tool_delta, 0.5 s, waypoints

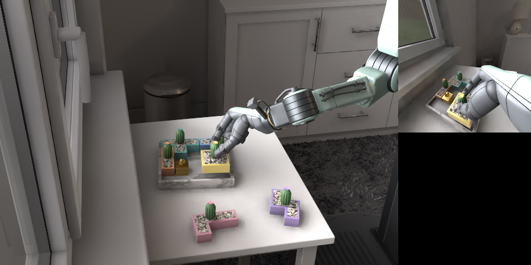R 49 750 1137, -62 77 -15, -23 0 97, 8, tips 20 36 148, 21 73 150, 9 54 76, -14 51 67. Base. Camera 851, 0 53 85, 100 0 0

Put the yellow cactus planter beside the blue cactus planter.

R493501507501500500492t502509498i501492498m500499500r500500500 B500500500
